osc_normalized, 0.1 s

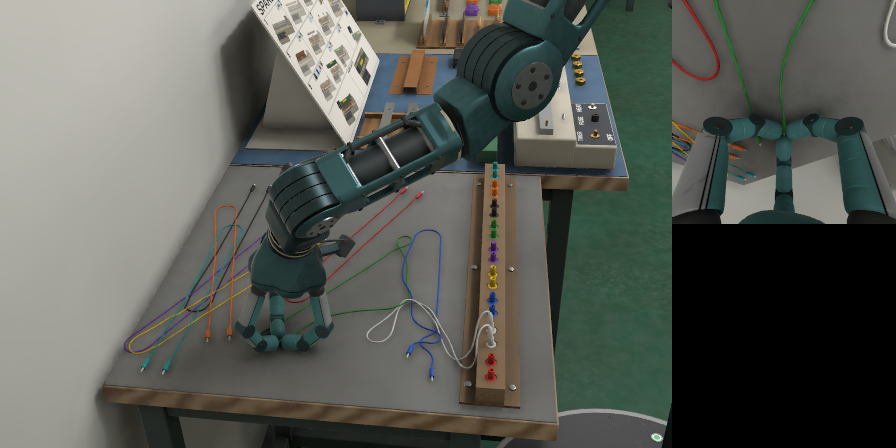R 519 226 0, 15 17 -97, -35 93 10, 7, tips 0 -12 136, 10 6 136, -10 6 137. Base. Camera 285 978 677, 16 -83 -54, -99 -16 -6

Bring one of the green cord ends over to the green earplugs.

[0.000, 0.000, 0.000, 0.000, 0.000, 0.000, 0.98, 0.000, 0.000, 0.000, 0.000, 0.000, 0.000, 0.000, 0.000, 0.000, 0.000, 0.000, 0.000]
